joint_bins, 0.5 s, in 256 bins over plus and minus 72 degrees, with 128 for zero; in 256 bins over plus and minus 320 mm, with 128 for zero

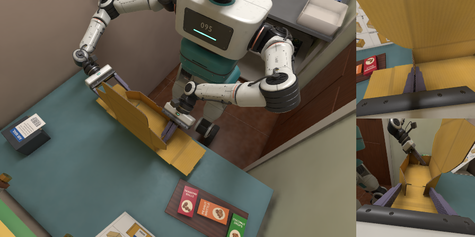R joints 47 64 -61 87 -39 64 -91, 465 -197 89, 6 90 -42, 100 -7 0, 96. L joints 107 17 -131 119 -147 67 122, 525 68 76, 75 -6 -66, -8 -100 0, 2. Torso joints 336. Base. Camera 733 247 794, -42 -23 -88, -57 82 6

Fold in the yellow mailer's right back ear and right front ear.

131 127 123 131 128 122 131 190 128 128 128 128 128 128 128 0 128 128 128 128
